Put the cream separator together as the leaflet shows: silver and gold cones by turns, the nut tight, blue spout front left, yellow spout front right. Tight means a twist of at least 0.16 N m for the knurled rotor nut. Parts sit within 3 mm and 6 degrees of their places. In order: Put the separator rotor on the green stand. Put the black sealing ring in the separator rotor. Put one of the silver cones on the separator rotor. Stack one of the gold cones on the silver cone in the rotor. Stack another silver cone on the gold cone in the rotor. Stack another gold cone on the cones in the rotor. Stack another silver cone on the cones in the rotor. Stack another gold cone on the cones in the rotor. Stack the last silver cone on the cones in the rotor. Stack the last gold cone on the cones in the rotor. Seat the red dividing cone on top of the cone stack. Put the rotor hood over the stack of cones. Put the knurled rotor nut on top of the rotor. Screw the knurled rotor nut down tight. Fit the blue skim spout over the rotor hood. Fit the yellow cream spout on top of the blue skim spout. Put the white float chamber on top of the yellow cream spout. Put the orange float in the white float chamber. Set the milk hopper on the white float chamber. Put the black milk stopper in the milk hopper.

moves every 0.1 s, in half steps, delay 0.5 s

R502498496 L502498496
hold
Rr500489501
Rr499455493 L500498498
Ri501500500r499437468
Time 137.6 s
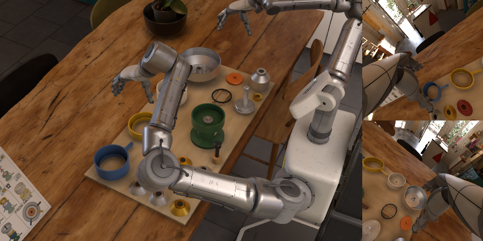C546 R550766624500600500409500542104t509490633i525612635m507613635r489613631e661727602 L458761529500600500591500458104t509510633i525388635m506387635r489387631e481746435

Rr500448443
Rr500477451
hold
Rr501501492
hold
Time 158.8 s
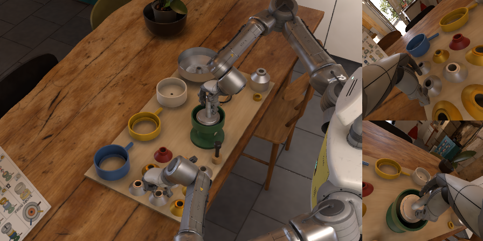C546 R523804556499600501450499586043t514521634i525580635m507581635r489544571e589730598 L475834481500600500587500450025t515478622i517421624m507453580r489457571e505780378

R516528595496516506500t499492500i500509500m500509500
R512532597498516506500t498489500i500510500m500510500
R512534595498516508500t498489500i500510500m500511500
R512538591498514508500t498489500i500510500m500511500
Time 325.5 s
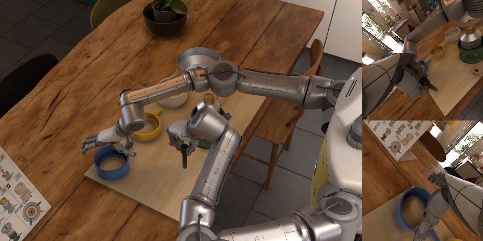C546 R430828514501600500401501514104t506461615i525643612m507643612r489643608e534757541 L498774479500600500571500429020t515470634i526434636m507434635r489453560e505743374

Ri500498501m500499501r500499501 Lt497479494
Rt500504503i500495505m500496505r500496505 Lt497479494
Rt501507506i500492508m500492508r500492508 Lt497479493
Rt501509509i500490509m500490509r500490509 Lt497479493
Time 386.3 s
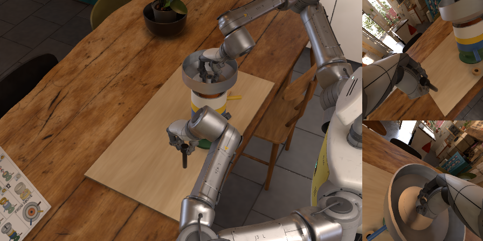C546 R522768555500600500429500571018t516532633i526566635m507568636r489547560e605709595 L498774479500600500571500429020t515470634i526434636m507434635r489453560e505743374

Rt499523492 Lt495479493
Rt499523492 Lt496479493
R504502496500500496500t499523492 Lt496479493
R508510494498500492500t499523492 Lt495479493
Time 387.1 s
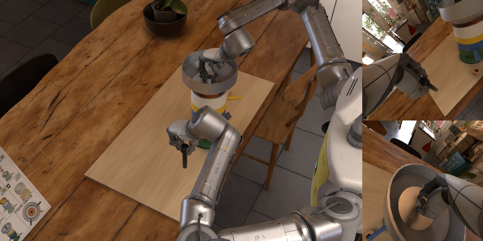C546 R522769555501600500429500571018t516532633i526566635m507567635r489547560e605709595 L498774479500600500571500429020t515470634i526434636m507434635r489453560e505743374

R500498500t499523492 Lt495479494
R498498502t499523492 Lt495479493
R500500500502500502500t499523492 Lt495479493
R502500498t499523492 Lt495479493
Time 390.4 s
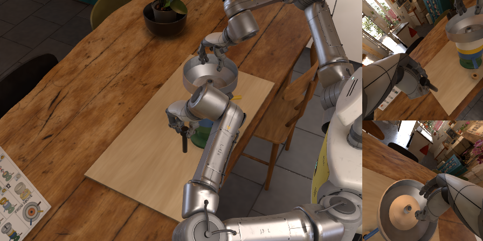C546 R524750557500600503429498571046t513519634i526581635m506582635r489543571e608705593 L499750479500600500569500428020t515470634i526434636m507434635r489453560e507731376

R573506577 L534480598502508502500t495479493
R575506575 L536492600502508502500t495479493
R575506573 L538498600502506502500t495479494
R573506571502500500500 L538500600502506500500t495479494
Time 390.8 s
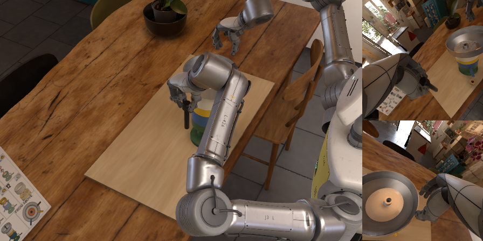C546 R538748573500600503429498571046t513519634i526581635m506582635r489543571e627712599 L501729486500600500566500425020t515470634i526434636m507434635r489453560e510718384

R557504559e556542493 L536500600502508500500t495479493e522492593
R538502540 L536500600504508500500t495479493e528492591
R519498519 L534500600504508502500t495479493e534494594
R508498504 L534500600504506502500t495479493e540498596
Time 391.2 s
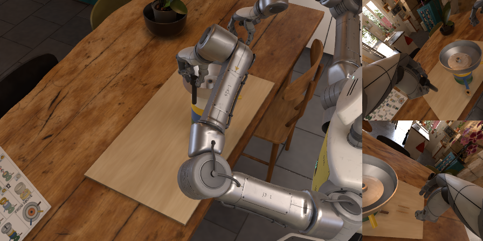C546 R553750591500600503429498571046t513519634i526581635m506582635r489543571e647724601 L507725508500600500562500421020t515470634i526434636m507434635r489453560e510712405

L536500600504506502500t495479493e544502596
L536506598504508500500t495479493e548504592
L529536575504508500500t495479493
L516572543504506502500t495480494
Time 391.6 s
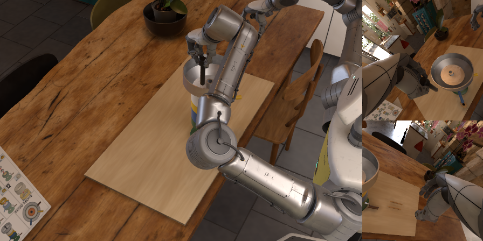C546 R564751603499600503429497571046t513519634i526581635m506582635r489543571e661733600 L514726530501600500557499418020t515470634i526434636m507434635r489453560e515710425

L503582512t495480494
L500566498502502500500t495479494
L502540496t495479493
L504516498502502500500t495479493
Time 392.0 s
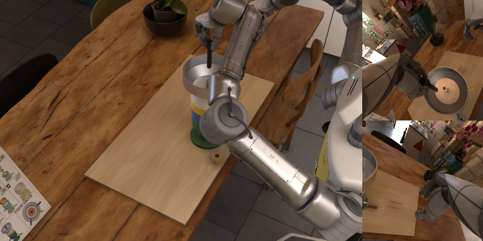C546 R564751603500600503429497571046t513519634i526581635m506582635r489543571e661734600 L521727552501600500553500415020t515470634i526434636m507434635r489453560e524709445

Lt495479493
Lt495479493
Lt495479493
Lt495480494
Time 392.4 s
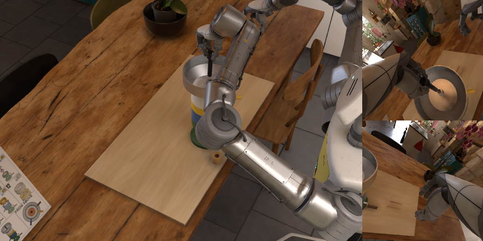C546 R564751603500600503429497571046t513519634i526581635m506582635r489543571e661734600 L522742556500600501551501414020t515470634i526434635m507434635r489453560e521717448

Lt495480494
Lt495479493
L502500496t495479493
L502508494t495479493
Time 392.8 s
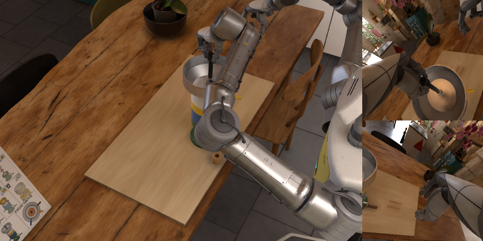C546 R564751603500600503429497571046t513519634i526581635m506582635r489543571e661734600 L522743556500600502550502413020t515470634i526434636m507434635r489453560e520719448

L502514492498500498500t495479494
L502514494t495480494
L502510496500500500500t495479493
L502508496t495479493
L502506496t495479493
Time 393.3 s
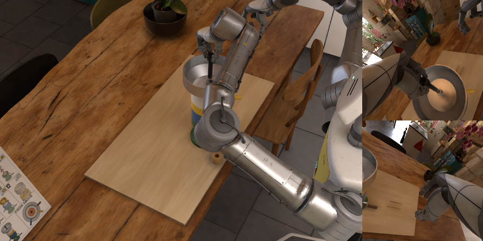C546 R564751603500600503429497571046t513519634i526581635m506582635r489543571e661734600 L522744556500600502550502413020t515470634i526434636m507434635r489453560e520719448

L502506496t495479493
L502504498t495480494
Lt495480494
Lt495479493
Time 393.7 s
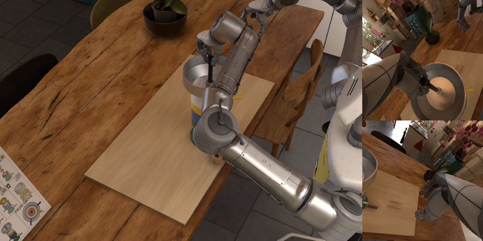C546 R564751603500600503429497571046t513519634i526581635m506582635r489543571e661734600 L522747556501600501550501413020t515470634i526434635m507434635r489453560e519721447

Lt495479493
Lt495479493
L502502496t495479493
L502510496t495480494
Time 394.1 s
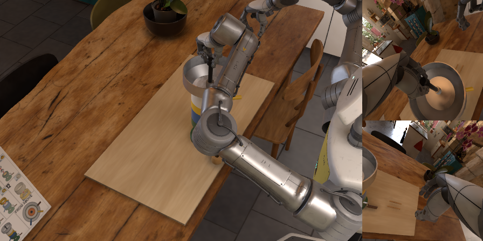C546 R564751603500600503429497571046t513519634i526581635m506582635r489543571e661734600 L522748556501600501550501414020t515470634i526434635m507434635r489453560e519722447

L500516496t495480494
L500518496t495479493
L502516496t497487497i499507498m500505498
L502510496t499498500i500501500m500501500
Lt500501500i500499500m500499500
hold
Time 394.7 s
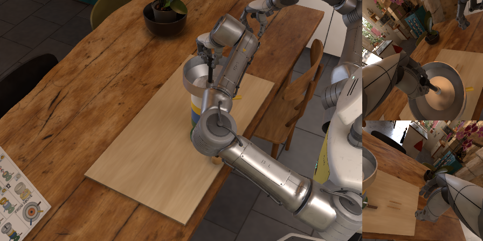C546 R564751603500600503429497571046t513519634i526581635m506582635r489543571e661734600 L522750556501600501550501414020t515470634i526434636m507434635r489453560e518723447

Li500499500m500499500
Lt500500499i500499500m500499500
Lt499504500i500496500m500496500
Lt499508500i499489499m500489499r500502504
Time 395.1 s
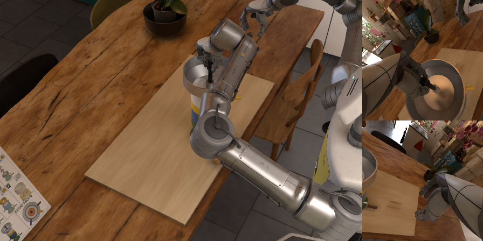C546 R564751603500600503429497571046t513519634i526581635m506582635r489543571e661734600 L522753556501600501550501413021t515471634i526433636m507434635r489453560e517725447

Lt500501501i499497500m500496500r500501505
Lt500501500i500497500m500496500r500501506
Lt500503500i500497500m500496500r500501506
Lt499508500i500492500m500492500r500501505
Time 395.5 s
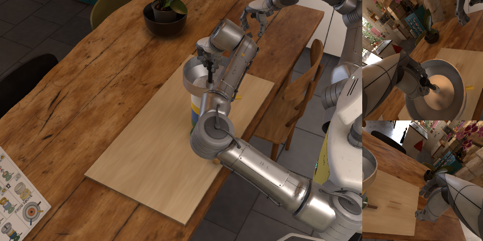C546 R564751603500600503429497571046t513519634i526581635m506582635r489543571e661734600 L522753555501600501550501413024t515472634i526431636m507432636r489453560e517725447

Lt499508500i500491500m500492500r500502504
Lt499504500r500501502
Lt500501500
Lt500499500
